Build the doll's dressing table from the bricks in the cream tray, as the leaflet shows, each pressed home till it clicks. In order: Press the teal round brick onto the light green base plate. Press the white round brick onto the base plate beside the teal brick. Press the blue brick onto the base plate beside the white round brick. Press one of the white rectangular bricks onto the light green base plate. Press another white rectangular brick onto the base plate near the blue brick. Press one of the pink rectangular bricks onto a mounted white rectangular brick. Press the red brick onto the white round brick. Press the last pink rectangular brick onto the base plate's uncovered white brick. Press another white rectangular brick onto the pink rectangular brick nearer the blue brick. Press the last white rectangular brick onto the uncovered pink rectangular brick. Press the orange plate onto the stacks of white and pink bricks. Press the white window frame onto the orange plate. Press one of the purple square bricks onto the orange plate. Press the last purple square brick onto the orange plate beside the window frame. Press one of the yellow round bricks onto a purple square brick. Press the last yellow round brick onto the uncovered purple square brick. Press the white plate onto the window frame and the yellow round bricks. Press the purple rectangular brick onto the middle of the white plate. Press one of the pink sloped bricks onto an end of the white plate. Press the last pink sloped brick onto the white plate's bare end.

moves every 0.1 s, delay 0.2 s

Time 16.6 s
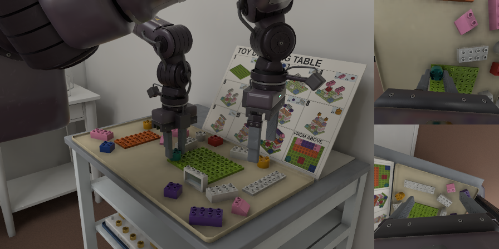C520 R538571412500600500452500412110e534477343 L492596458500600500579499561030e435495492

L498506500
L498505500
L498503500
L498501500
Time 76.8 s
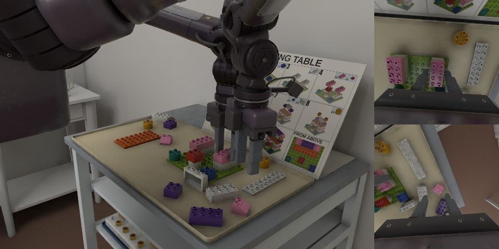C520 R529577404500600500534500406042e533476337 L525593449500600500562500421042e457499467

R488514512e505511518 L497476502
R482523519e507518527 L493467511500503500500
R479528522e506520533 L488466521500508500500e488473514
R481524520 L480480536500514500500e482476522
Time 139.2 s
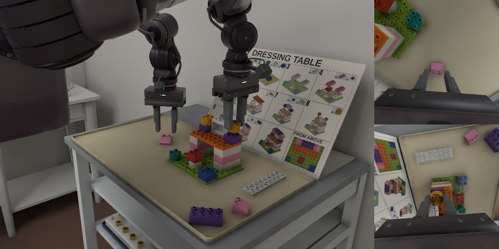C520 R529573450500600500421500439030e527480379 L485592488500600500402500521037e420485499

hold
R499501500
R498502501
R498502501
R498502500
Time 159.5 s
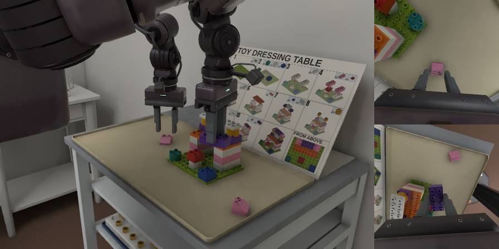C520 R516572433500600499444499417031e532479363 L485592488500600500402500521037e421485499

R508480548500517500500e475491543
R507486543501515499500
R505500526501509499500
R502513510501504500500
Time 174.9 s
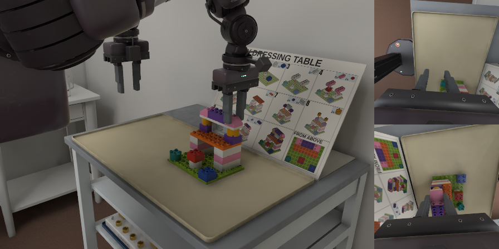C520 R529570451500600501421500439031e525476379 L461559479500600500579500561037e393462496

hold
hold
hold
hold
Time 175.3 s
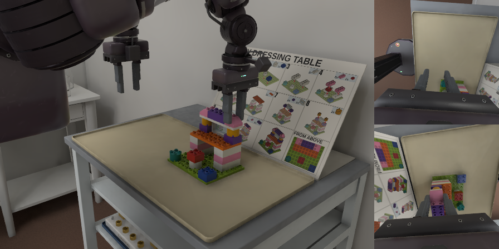C520 R529570451500600500421500439031e525476380 L460559479500600500579500561037e392462496

R500498498
R500488497
R500478493
R499478475
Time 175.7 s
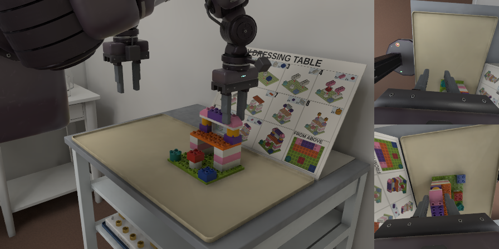C520 R528570451500600500421500439038e525476380 L460559479500600500579500561037e392462496

R499482456e511486459
R499487445e512489450
R499492441e511495447
R499494441e507498446
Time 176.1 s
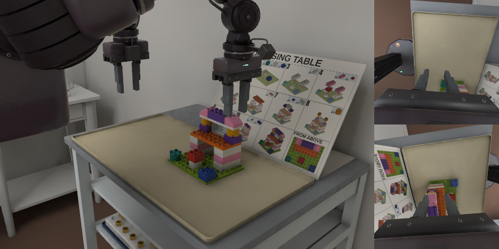C520 R528562441500600500421500439038e527471369 L460559479500600500579500561037e392462496

R499494442
R498494444
R498495449e493498453
R498500461e492497466
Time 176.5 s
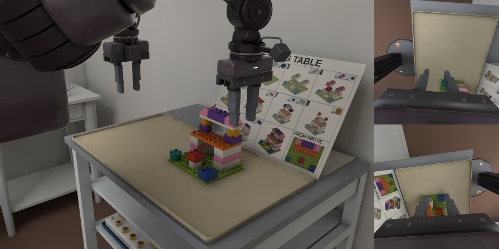C520 R528558415500600500421500439038e531469344 L461559478500600500579500561037e392462496

R498503476
R499503489
R500501497
hold
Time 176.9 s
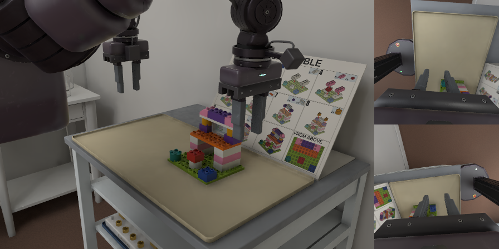C520 R528558398500600500421500439038e528470327 L460558478500600500579500561037e393462496

hold
hold
hold
hold
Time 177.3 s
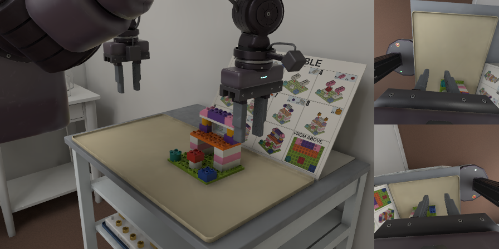C520 R528559398500600500421500439038e528470326 L461559479500600500579500561037e393462496

hold
hold
R498499500
hold
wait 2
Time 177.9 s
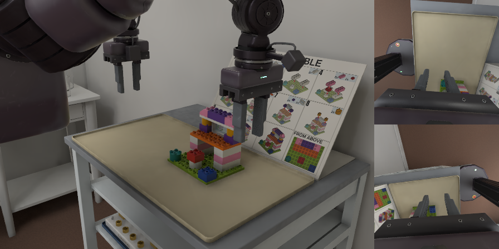C520 R528558398500600500421500439038e528470326 L461559478500600500579500561037e393462496

hold
hold
hold
hold
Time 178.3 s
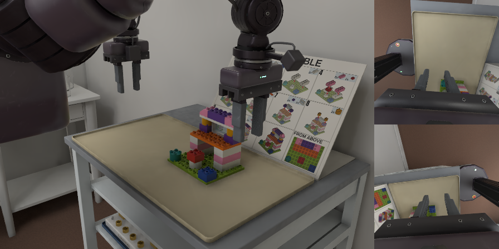C520 R528558398500600500421500439038e528470326 L461559478500600500579500561037e393462496

hold
hold
hold
hold
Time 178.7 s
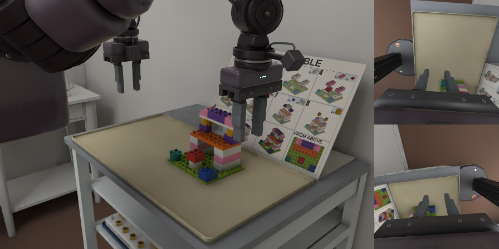C520 R528558398500600500421500439038e528470326 L461559478500600500579500561037e393462496

done
